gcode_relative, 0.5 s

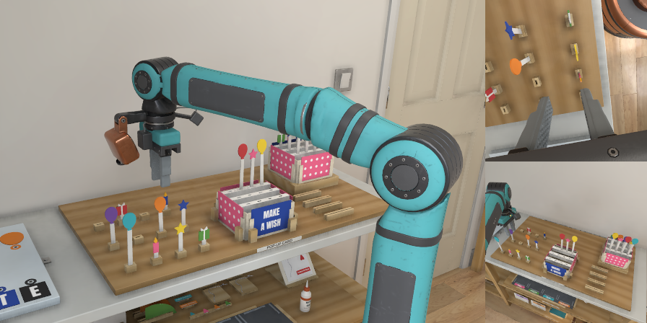R 597 -1 214, 0 -1 -100, -93 37 0, 35. Base. Camera -136 785 654, 51 -78 -35, -83 -56 4

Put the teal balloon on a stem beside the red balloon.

G91 G1 X6.9 Y61.9 Z-52.5 A-0.1 B-0.1 C-0.5 S38.4
